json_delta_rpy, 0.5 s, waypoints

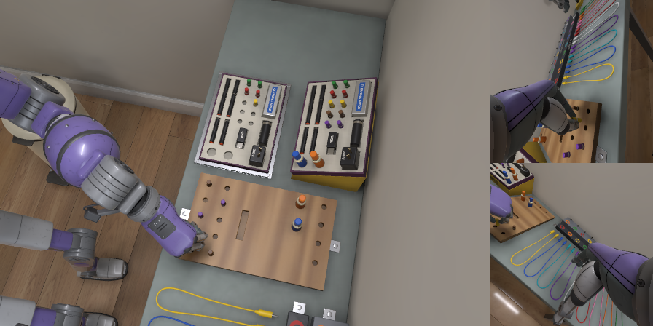R 362 -192 130, -10 0 -99, 99 0 -10, 96, tips 15 -12 123, 21 106 124, 4 106 125, -13 107 122. L 441 70 43, 31 26 -91, -64 77 0, 0, tips 15 -36 125, 16 -56 126, 6 -43 74, -10 -40 65. Base. Camera 572 -119 914, -4 37 -93, 100 7 -2

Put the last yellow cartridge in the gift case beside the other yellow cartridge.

{"right": {"position": {"x": -0.2, "y": 0.4, "z": 0.2}}, "left": {"position": {"x": 27.0, "y": 110.4, "z": 17.4}, "rotation": {"roll": -3.4, "pitch": 4.3, "yaw": -0.2}, "thumb": {"thumb_x": 0.2, "thumb_y": -5.0, "thumb_z": -1.7}, "index": {"index_x": 1.0, "index_y": 4.0, "index_z": -0.7}, "middle": {"middle_x": 0.0, "middle_y": -0.1, "middle_z": -4.7}, "ring": {"ring_x": 0.0, "ring_y": -1.0, "ring_z": -4.3}}}
